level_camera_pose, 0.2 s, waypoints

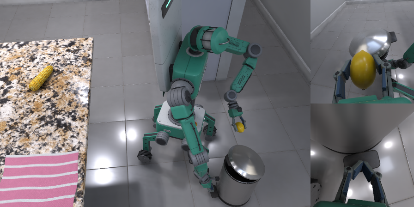R 404 1902 920, 46 88 -13, -27 0 -96, 0. L 545 1450 1118, 26 56 -79, -92 -10 -38, 52. Base. Camera 1951, 0 74 68, 100 0 0
R601976480546588487473500404000 L636862530526556421408490462052 B500500500

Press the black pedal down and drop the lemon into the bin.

R601981480547588487473500404000 L636863529526556421408490462051
